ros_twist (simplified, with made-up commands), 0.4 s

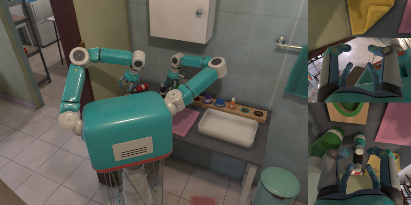R 435 -370 115, 15 21 -97, -16 97 18, 50, tips 0 -32 123, 32 0 123, 0 31 123, -32 0 123. L 268 -57 275, 34 30 -89, 1 -95 -31, 56, tips 0 34 123, 35 0 123, 0 -35 123, -35 0 123. Base. Camera -925 95 1020, 78 -20 -59, -27 -96 -3

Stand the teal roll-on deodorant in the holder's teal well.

right_twist: {linear: {x: -0.007, y: -0.005, z: -0.127}, angular: {x: 0.00, y: 0.00, z: 0.00}}
right_gripper: {position: 0.046}
right_thumb: {thumb_x: 0.000, thumb_y: 0.011, thumb_z: 0.000}
right_index: {index_x: -0.008, index_y: 0.000, index_z: 0.000}
right_middle: {middle_x: 0.000, middle_y: -0.011, middle_z: -0.001}
right_ring: {ring_x: 0.010, ring_y: 0.000, ring_z: 0.001}
left_twist: {linear: {x: 0.000, y: 0.000, z: 0.000}, angular: {x: 0.00, y: 0.00, z: 0.00}}
left_gripper: {position: 0.056}
left_thumb: {thumb_x: 0.000, thumb_y: 0.000, thumb_z: 0.000}
left_index: {index_x: 0.000, index_y: 0.000, index_z: 0.000}
left_middle: {middle_x: 0.000, middle_y: 0.000, middle_z: 0.000}
left_ring: {ring_x: 0.000, ring_y: 0.000, ring_z: 0.000}
cmd_vel: {linear: {x: 0.000, y: 0.000}, angular: {z: 0.000}}
